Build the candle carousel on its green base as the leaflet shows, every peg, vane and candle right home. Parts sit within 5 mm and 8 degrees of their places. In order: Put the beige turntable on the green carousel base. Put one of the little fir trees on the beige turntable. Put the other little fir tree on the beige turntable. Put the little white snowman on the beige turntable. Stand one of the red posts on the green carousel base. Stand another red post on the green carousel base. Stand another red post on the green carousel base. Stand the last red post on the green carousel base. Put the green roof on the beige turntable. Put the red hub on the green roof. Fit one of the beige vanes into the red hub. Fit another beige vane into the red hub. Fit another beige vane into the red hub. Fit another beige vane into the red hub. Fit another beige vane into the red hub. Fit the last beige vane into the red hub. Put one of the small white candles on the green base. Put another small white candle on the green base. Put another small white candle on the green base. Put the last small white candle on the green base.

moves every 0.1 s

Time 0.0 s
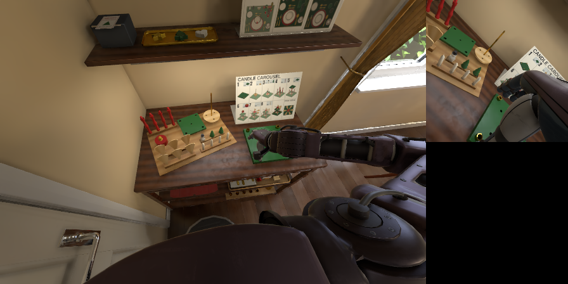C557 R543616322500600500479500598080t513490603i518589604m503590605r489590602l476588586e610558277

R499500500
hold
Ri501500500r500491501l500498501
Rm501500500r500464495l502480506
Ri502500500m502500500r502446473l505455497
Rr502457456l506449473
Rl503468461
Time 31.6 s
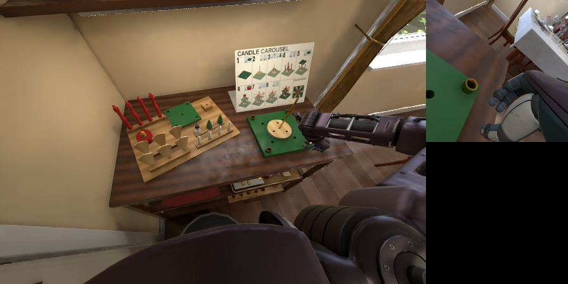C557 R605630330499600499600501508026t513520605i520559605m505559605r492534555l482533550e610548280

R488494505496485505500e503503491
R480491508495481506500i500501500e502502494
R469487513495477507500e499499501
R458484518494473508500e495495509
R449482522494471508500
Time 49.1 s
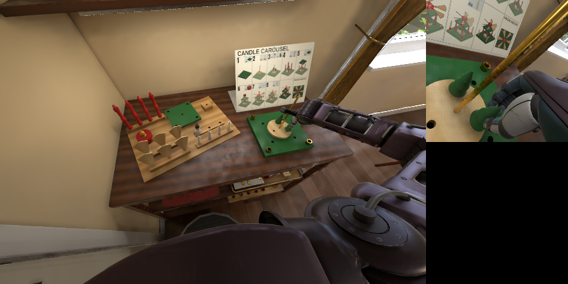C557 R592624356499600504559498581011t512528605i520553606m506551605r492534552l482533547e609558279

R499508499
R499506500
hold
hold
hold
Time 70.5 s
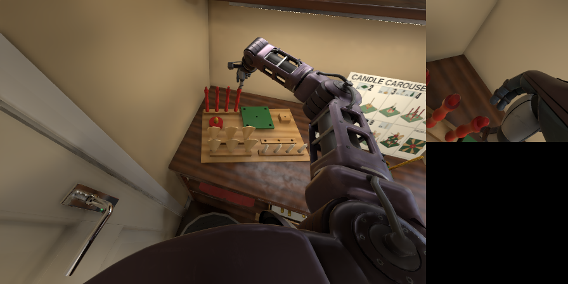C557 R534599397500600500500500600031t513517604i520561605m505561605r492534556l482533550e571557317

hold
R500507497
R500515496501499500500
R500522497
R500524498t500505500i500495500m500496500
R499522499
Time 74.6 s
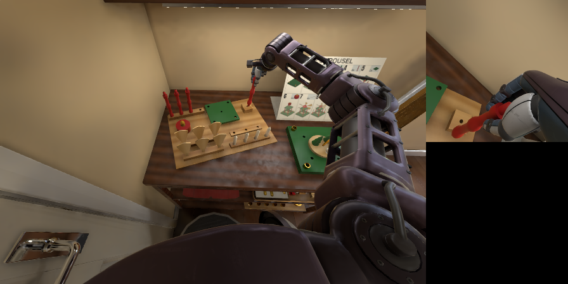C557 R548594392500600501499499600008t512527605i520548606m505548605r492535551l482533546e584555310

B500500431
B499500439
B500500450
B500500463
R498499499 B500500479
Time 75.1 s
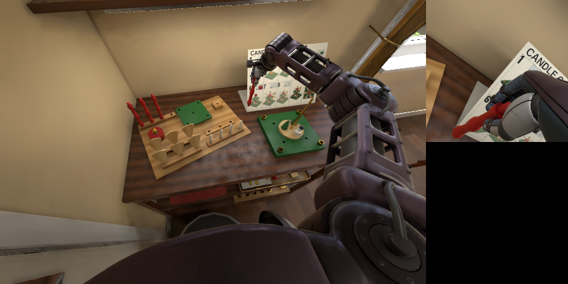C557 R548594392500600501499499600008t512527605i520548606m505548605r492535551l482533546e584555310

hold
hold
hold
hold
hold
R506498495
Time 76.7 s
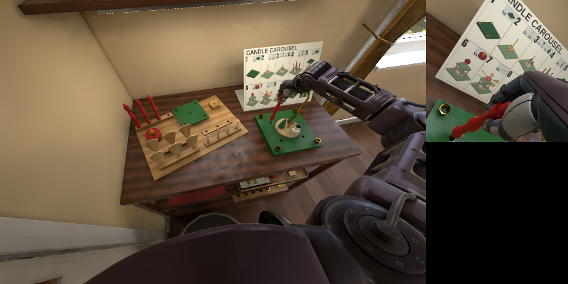C557 R577604375501600503505497600008t512527605i520548606m505548605r492535551l482533546e604555289

hold
R499500499
hold
hold
R499501500
R499503500
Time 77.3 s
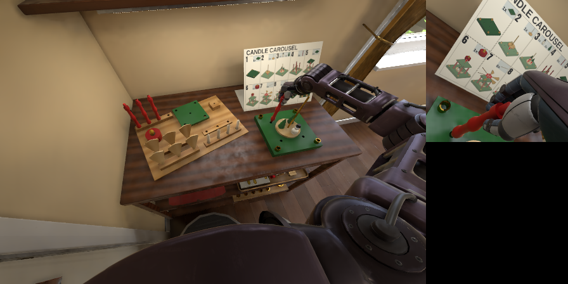C557 R578605375501600502506498600008t512527605i520548606m505548605r492535551l482533546e604556289

R499505500
R499506500
R499507499
R499507499
hold
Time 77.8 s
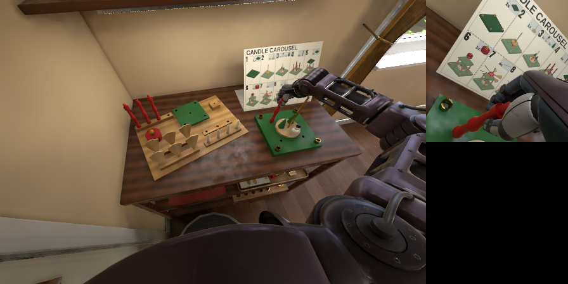C557 R578609375501600502506498600008t512527605i520548606m505548605r492535551l482533546e604557289

hold
hold
R499502499
R500504499
R500506499
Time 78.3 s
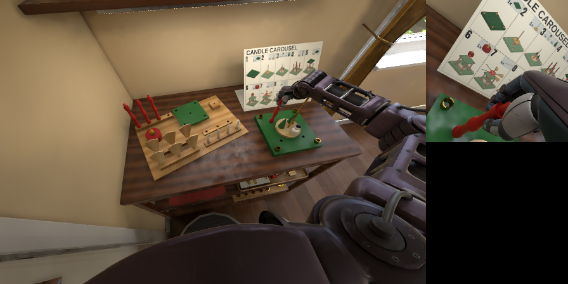C557 R578610375501600502506498600008t512527605i520548606m505548605r492535551l482533546e604557289

R499505499t502504499i499497499m500499499
R499503499t501501500i500499500
Rt500499500i500501500m500501500
Rt500497500i500503500m500504501
Rt500495500i500505500m500506501
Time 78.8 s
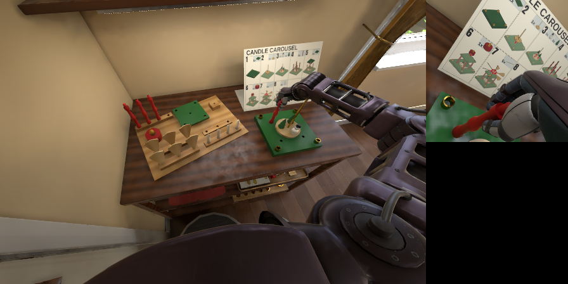C557 R578612375501600502506498600013t513525605i520551606m505550605r492535551l482533546e604558289

Rt500489499i500513499m500512500r500500502l500500501
Rt500493500i500510500r500499503
Rl500500501
Rr500499502l500500501
Rr500500502l500500501
R499498499l500500501
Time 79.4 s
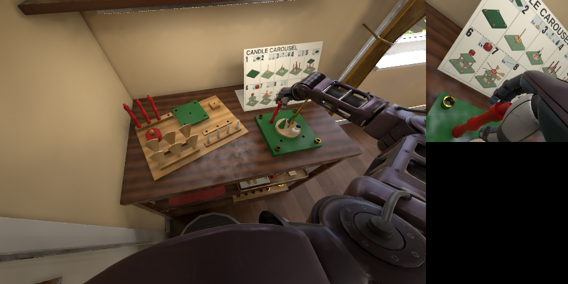C557 R578612375501600502506498600032t512517605i520561606m505561605r492534555l482533548e604558289

R499489499l501500502
R499479499
R499469499
R497465496
R491469483
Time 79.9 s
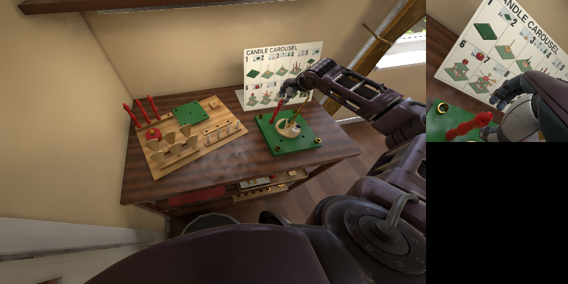C557 R578600374501600503506497600032t512517605i520561606m505561605r492534555l482533550e605555288

R484476468
R480484456
R478491452
R481497459
R486500471
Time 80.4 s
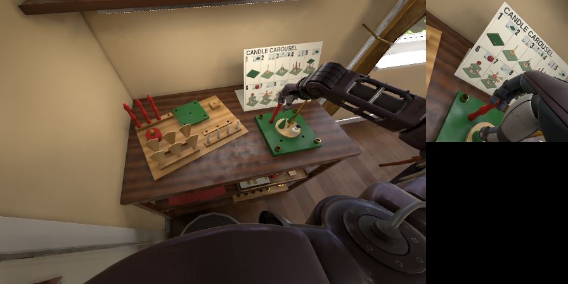C557 R569594354501600503506497600032t512517605i520561606m505561605r492534555l482533550e611550278

R492501485
hold
hold
hold
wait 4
R499501500
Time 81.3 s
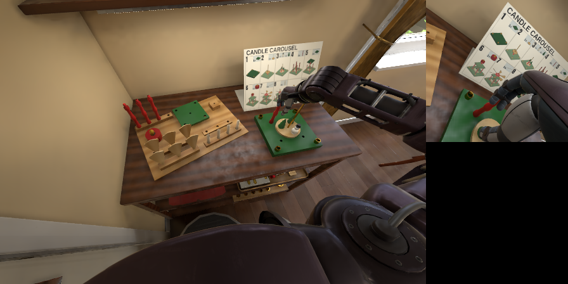C557 R568594352501600502506498600032t512517605i520561606m505561605r492534555l482533550e611550276

R499507500e500505500
R499514500e500512500
R499522499e500518500
R499523500e500520500
R499522500e500520500
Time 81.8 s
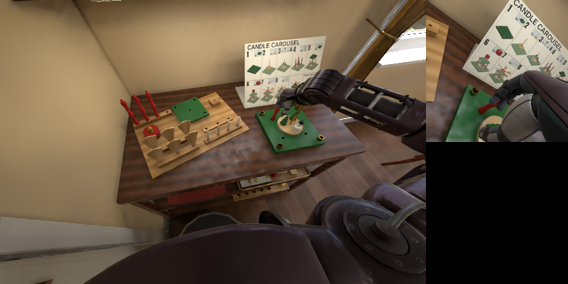C557 R568596352501600502506498600032t512517605i520561606m505561605r492534555l482533550e611549277

R499520500e500519500
R499518499e500519499
R499517499e500519499
R499517499e500519499
R499517500e500518500
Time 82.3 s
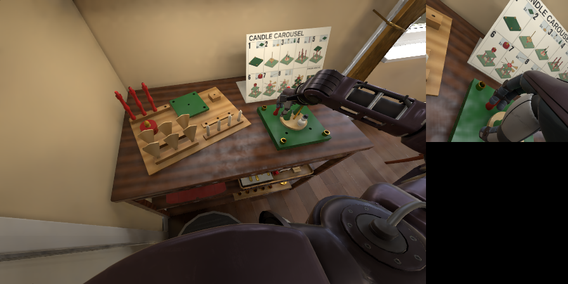C557 R568596352501600502506498600032t512517605i520561606m505561605r492534555l482533550e611549277

R499518500e500517500
R499517500e500516500
R499516499e500516499
R499515499e501517500
R499516499e500519499
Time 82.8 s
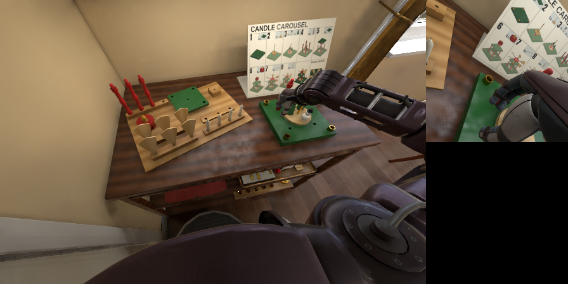C557 R568596352501600502506498600032t512517605i520561606m505561605r492534555l482533550e611549277

R499514500e500519500
R499508500e500513500
R499502500
hold
hold
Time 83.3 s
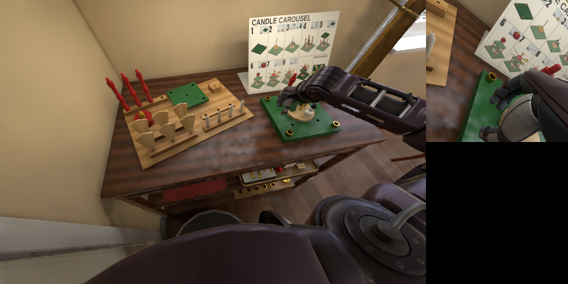C557 R568594352501600502506498600032t512517605i520561606m505561605r492534555l482533550e611550277

hold
R491498503500500502500
R481494507500499504500
R467491512500498508500
R456489516501497511500
R447489518501497513500
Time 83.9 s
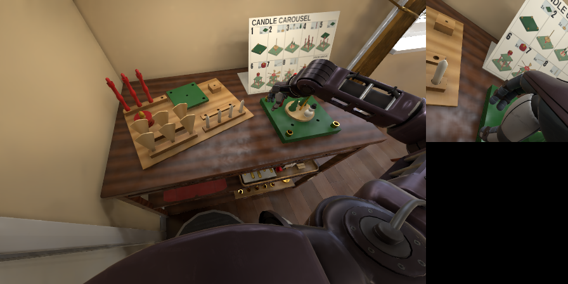C557 R556592356491600502504498600032t512517605i520561606m505561605r492534555l482533550e608552284

R442488519501497514500e478505534
R440488519500497514500
R440488518500497513500
R439489517500498512500
R438490516501498512500
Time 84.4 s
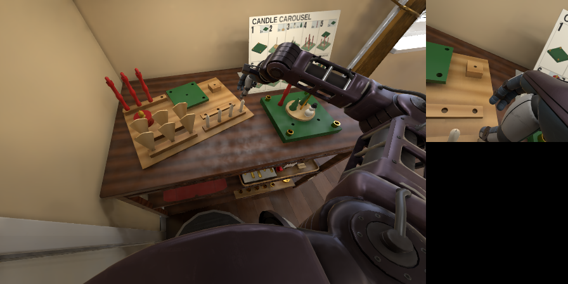C557 R526585366469595501499498600032t512517605i520561606m505561605r492534555l482533550e594554301

R438490516501499511500
R438491515501499510500
R437491514500499510500
R437492513500499510500
R437492512500500509500e453502521
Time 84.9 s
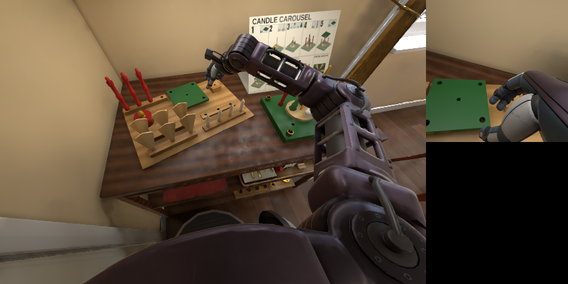C557 R495580374452588500497498600032t512517605i520561606m505561605r492534555l482533550e574558316

R437493511500500508500e452499518
R436494511501500507500
R436495510500500507500
R435495509500501507500
R436497507500502507500
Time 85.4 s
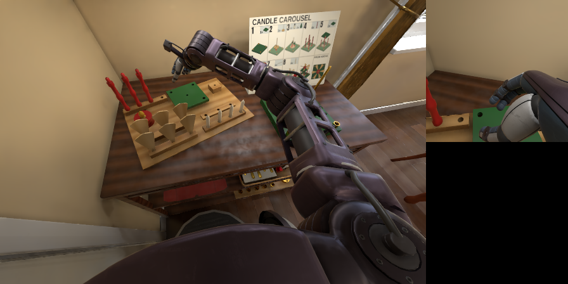C557 R463578380442581499497499600032t512517605i520561606m505561605r492534555l482533550e547558323

R440499505500502506500
R447501504499502504500
R460503503500501503500e459495496
R473504501500501502500
R486503500
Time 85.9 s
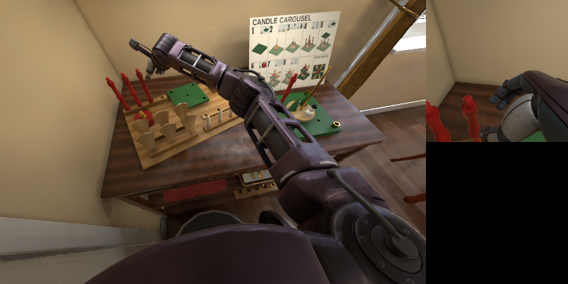C557 R440579382436577499499501600032t512517605i520561606m505561605r492534555l482533550e525557322

hold
hold
hold
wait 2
R501500499
hold
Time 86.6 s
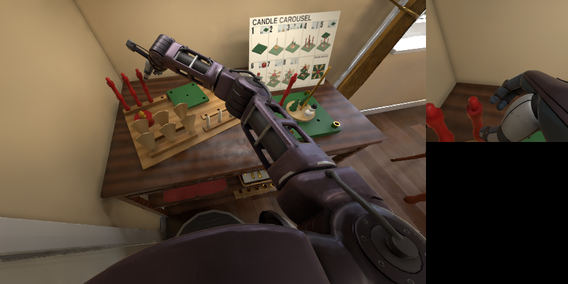C557 R439579382436577499500500600032t512517605i520561606m505561605r492534555l482533550e523557322

hold
hold
R493503499501500500500
R486507498t500506499i500493499m500495500
R483510498
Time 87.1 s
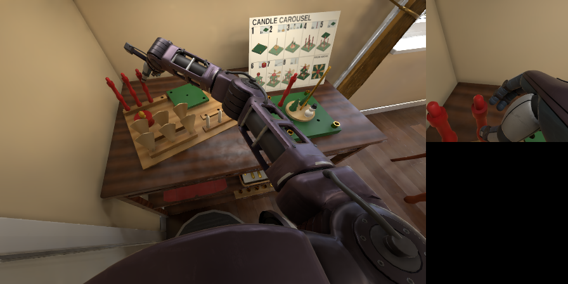C557 R436581382436577500499500600026t513520604i520558605m505559605r492534555l482533550e521558321

R485509498t500506500i500494500m500495500
R491506498i499495500m500495500
Rt500503500i500496500m500495500
Rt500504500i500494500m500495500
Rt500505500i500495500m500495500
